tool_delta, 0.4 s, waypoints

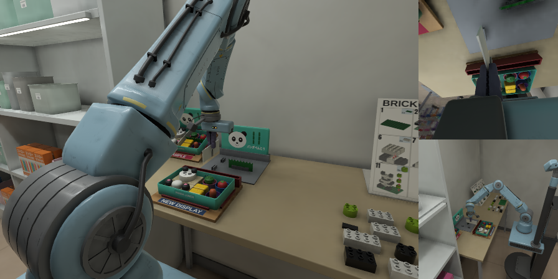R 2 253 753, 1 100 3, 88 0 -47, 2. Base. Camera 367, -1 30 95, 100 3 0

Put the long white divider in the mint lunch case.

R383517503500504500498
